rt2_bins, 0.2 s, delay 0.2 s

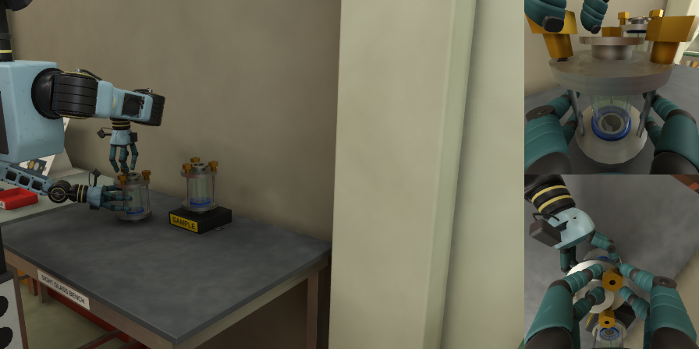R 496 55 175, 0 0 -100, 96 26 0, 21, tips 19 -19 131, 19 19 131, -19 19 131, -19 -19 131. L 469 22 74, 62 -76 -17, -77 -63 0, 84, tips 19 50 132, 19 -51 132, -19 -51 132, -19 50 132. Base. Camera -738 -1191 617, 84 48 -27, 50 -87 0

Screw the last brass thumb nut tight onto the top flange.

0 128 128 128 128 128 128 218 128 131 128 128 125 128 128 124 128 128 132 128 128 128 128 128 128 128 97 128 128 128 128 128 128 128 128 128 128 128 128 128 128 128
